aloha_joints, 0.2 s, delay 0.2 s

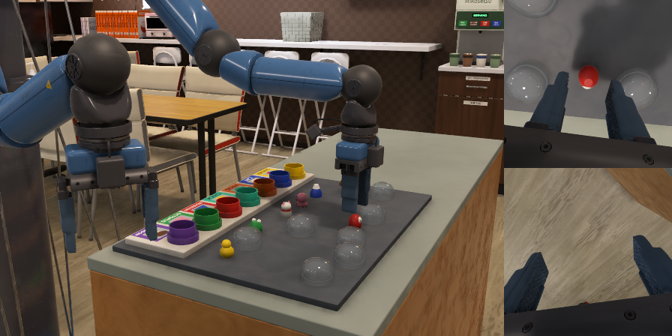R joints 5 16 99 0 -115 29, 516 -251 939, 0 0 -100, 56 83 0, 94. L joints 2 38 50 0 -88 -2, 650 239 868, 0 -1 -100, 0 100 -1, 42. Torso joints 737. Base. Camera 1062 -729 1226, -54 80 -27, 83 56 -1
[0.043, 0.668, 0.870, 0.008, -1.540, -0.040, 0.45, 0.082, 0.275, 1.735, 0.001, -2.013, 0.512, 1.00, 0.737, 0.000, 0.000, 0.000]

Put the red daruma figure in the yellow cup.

[0.043, 0.697, 0.804, 0.004, -1.501, -0.040, 0.39, 0.081, 0.276, 1.732, 0.001, -2.012, 0.512, 1.00, 0.737, 0.000, 0.000, 0.000]
